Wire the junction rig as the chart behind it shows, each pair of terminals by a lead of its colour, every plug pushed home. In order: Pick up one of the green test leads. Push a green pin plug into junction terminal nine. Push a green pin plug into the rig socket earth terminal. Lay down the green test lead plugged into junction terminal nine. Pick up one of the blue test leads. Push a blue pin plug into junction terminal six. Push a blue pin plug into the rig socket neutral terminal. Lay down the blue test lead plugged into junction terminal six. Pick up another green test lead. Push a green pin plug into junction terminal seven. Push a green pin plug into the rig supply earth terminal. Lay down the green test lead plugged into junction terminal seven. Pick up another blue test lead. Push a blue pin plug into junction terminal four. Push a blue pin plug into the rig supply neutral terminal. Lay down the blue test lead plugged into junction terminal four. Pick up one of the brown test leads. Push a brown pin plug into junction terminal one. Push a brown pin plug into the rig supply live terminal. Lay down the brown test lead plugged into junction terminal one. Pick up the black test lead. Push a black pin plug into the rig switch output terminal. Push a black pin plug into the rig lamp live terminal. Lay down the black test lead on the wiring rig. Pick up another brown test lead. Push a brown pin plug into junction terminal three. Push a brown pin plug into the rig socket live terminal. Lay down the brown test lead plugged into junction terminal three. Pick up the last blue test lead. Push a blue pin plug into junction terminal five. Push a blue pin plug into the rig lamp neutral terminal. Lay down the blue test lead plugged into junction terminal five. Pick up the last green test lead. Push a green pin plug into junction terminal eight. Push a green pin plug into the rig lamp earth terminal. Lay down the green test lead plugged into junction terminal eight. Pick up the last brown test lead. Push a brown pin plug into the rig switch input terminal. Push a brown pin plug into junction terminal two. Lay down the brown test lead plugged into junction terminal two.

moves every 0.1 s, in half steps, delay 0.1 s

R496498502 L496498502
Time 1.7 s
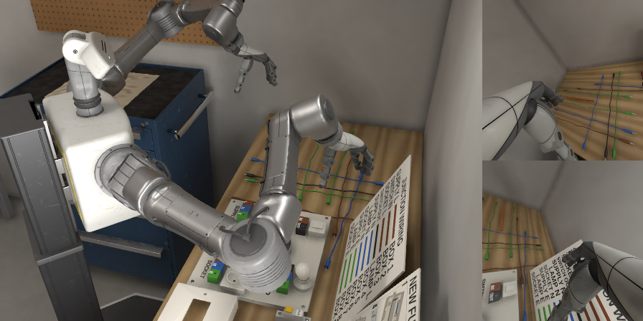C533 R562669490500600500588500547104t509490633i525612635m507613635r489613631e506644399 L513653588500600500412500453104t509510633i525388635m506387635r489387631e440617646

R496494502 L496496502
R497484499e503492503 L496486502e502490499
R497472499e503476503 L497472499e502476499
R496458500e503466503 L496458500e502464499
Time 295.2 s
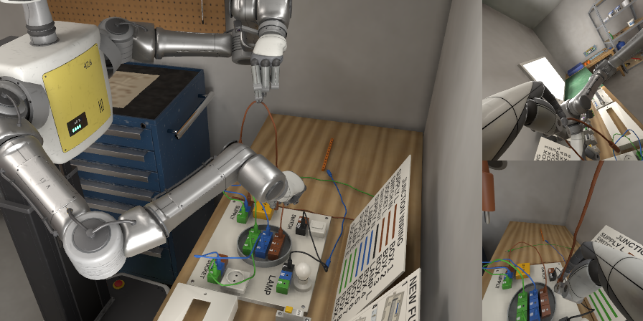C533 R522683482483593533580494559000t517540634i518561635m507547572r489545563e432647412 L513616488495594466513534593000t519454623i519442624m507452567r489454560e506625599

R497534503498506501500t505537481m500500497 L537558515t502483492
R498544505498508501500t505537481m500501497r500501499 L550578520t502483491
R499552507498510501500t505537481r500502499 L555590522t502483491
R497552508498510501500t505537481 L556592524t502483492
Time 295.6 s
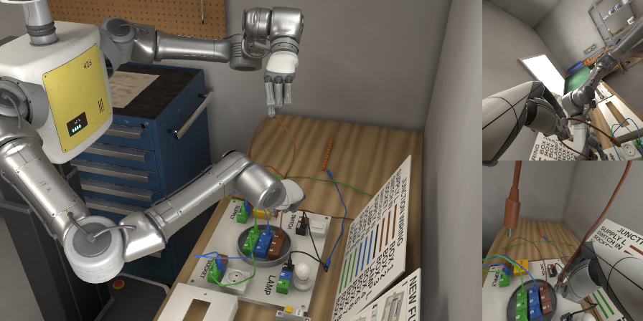C533 R522692483484593533583495555000t517540634i518561635m507548568r489546560e431652413 L523631491494594466513535593000t519454623i519442624m507452567r489454560e504634603

R496550506500510500500t505537481e496526510 L554590525t502483492
R495552504500510500500t505537481e496524510 L553588523t502483492
R498552505498510501500t505537481 L550586520t502483491
R498550505498510501500t505537481 L543582519t502483491
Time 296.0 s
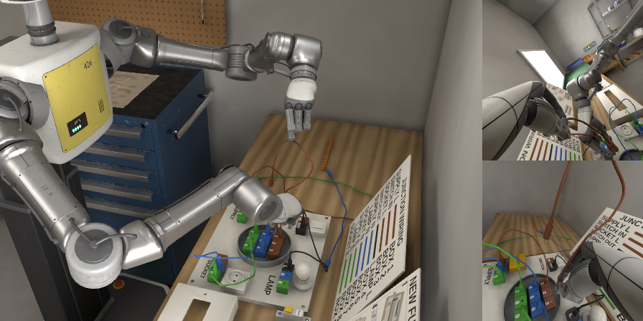C533 R522703484485593533587496549000t517540634i518561635m507548568r489547560e429657415 L534650496494594466513535593000t519454624i519442624m507452567r489454560e501643606

R498546505498508501500t505537481 L525566513t502483491
R498540505498508501500t505537481 L509548507t502483492
R497530503t505537481 L499530503t502483492
R494518502500504500500t505537481 L496518502t502483492
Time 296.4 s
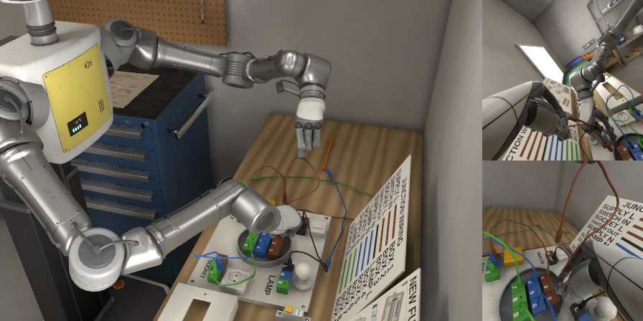C533 R522712485486593533590498544000t517540634i518561635m507548568r489547560e428662417 L538661498494594466513535593000t519454624i519442624m507452567r489454560e499648606

R496508502t505537481 L496506502t502483491
Rt505537481 Lt502483491
Rt505537481 L498498501t502483492
Rt505537481 Lt502483492
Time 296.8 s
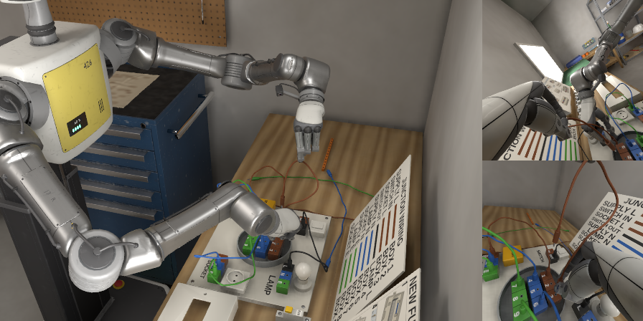C533 R522714486486593533590498544000t517540634i518561635m507548568r489547560e427663418 L538663498495594466513534593000t519454623i519442624m507452567r489454560e498649606

Rt505537481 Lt502483492
Rt505537481 Lt502483491
Rt505537481 Lt502483491
Rt505537481 Lt502483491
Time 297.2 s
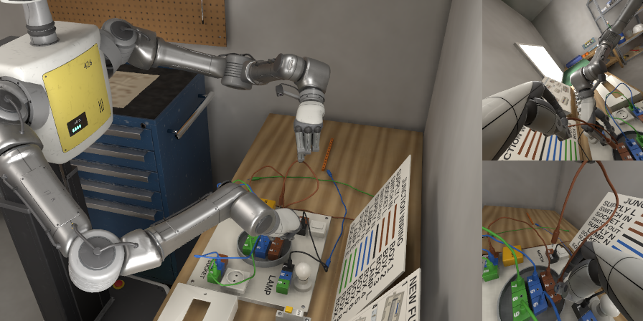C533 R522714486486593533590498544000t517540634i518561635m507548568r489547560e427663418 L538663498495594466513534593000t519454623i519442624m507452567r489454560e498649606

Rt505537481 Lt502483492
Rt505537481 Lt502483492
R497502499t505537481 Lt502483492
R497510499499500498500t505537481 Lt502483491
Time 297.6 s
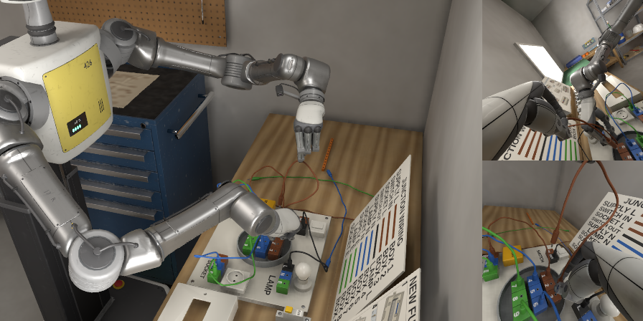C533 R522714486486593533590498544000t517540634i518561635m507548568r489547560e427663418 L538663498495594466513534593000t519454624i519442624m507452567r489454560e498649606

R497516499t505537481 Lt502483491
R497518499t505537481 Lt502483491
R497518499t505537481 Lt502483492
R497516499t505537481 Lt502483492
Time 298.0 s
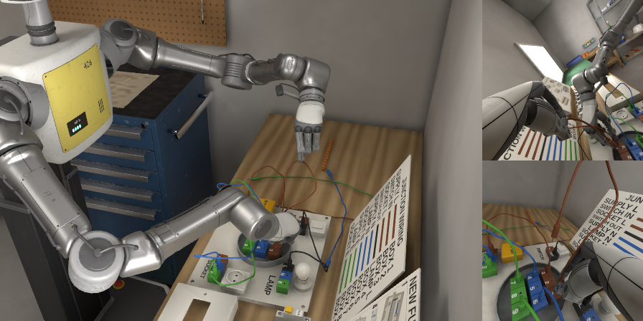C533 R522718485487593533590497544000t517540634i518561635m507548568r489547560e427665419 L538663498495594466513534593000t519454623i519442624m507452567r489454560e498649606

R498514501t505537481 Lt502483492
R498510501t505537481 Lt502483491
R498508501t505537481 Lt502483491
Rt505537481 Lt502483491
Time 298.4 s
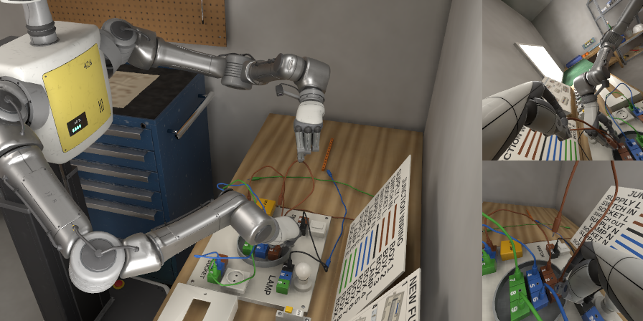C533 R522720485487593533590497544000t517540634i518561635m507548568r489547560e427666419 L538662498495594466513534593000t519454623i519442624m507452567r489454560e498649606

Rt505537481 Lt502483492
Rt505537481 Lt502483492
Rt505537481 Lt502483492
R496504500t506539479i508462477 Lt502483491
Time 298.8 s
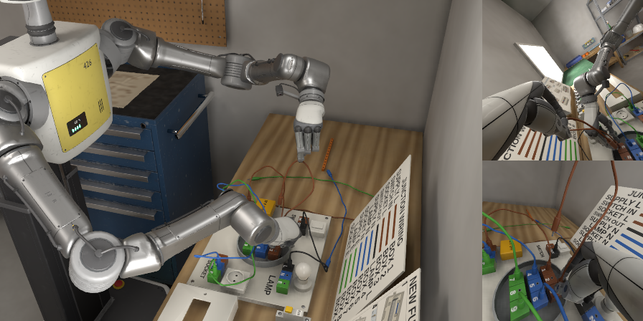C533 R522720485487593533590497544000t517540634i518561635m507548568r489547560e427666419 L538663498494594466513534593000t519454624i519442624m507452567r489454560e498649606

R496510500t506540478 Lt502483491
R495516498t506540478 Lt502483491
R493518499t505540478 Lt502483492
R493520499t505539479 Lt502483492
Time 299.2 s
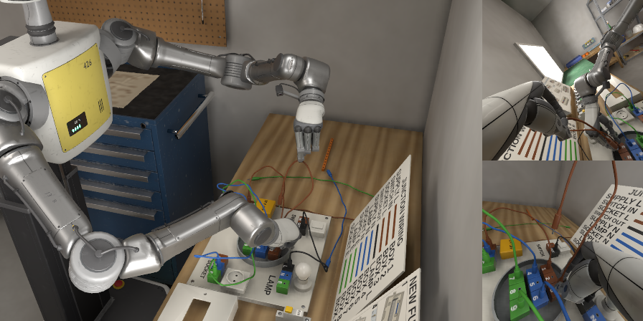C533 R522722485487593533590497544000t517541634i517561635m507548568r489547560e426667420 L538662498495594466513534593000t519454623i519442624m507452567r489454560e498649606

R493526499t505539479 Lt502483492
R493526499t505538479 Lt502483491
R495520498t505539479i508461476 Lt502483491
Rt505540479i508460476 Lt502483491
